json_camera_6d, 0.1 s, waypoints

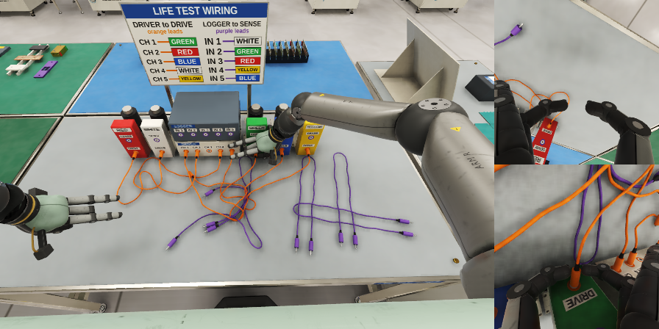R 28 -31 852, -45 44 78, -89 -11 -45, 14, tips 0 -17 129, 23 102 130, 0 14 131, -23 103 129. L -427 148 564, 2 40 91, -92 36 -14, 24, tips 0 22 129, 23 -100 131, 0 -20 130, -23 -103 129. Base. Head -2 53. Camera 694, 0 -60 -80
{"right": {"position": [0.028, -0.031, 0.852], "rotation": [0.112, 0.892, -0.437, -0.885, -0.111, -0.452], "gripper": 0.014, "thumb": [0.000, -0.017, 0.129], "index": [0.023, 0.102, 0.130], "middle": [0.000, 0.014, 0.131], "ring": [-0.023, 0.103, 0.129]}, "left": {"position": [-0.427, 0.148, 0.564], "rotation": [0.385, 0.841, -0.381, -0.923, 0.360, -0.138], "gripper": 0.024, "thumb": [0.000, 0.022, 0.129], "index": [0.023, -0.100, 0.131], "middle": [0.000, -0.020, 0.130], "ring": [-0.023, -0.103, 0.129]}, "base": [0.000, 0.000, 0.000], "head": [-0.033, 0.927]}

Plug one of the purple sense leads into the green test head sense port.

{"right": {"position": [0.028, -0.030, 0.852], "rotation": [0.113, 0.892, -0.437, -0.889, -0.106, -0.446], "gripper": 0.008, "thumb": [0.000, -0.016, 0.129], "index": [0.023, 0.103, 0.129], "middle": [0.000, 0.010, 0.131], "ring": [-0.023, 0.102, 0.129]}, "left": {"position": [-0.427, 0.148, 0.564], "rotation": [0.381, 0.842, -0.382, -0.925, 0.355, -0.138], "gripper": 0.023, "thumb": [0.000, 0.022, 0.129], "index": [0.023, -0.103, 0.128], "middle": [0.000, -0.020, 0.130], "ring": [-0.023, -0.102, 0.130]}, "base": [0.000, 0.000, 0.000], "head": [-0.030, 0.923]}
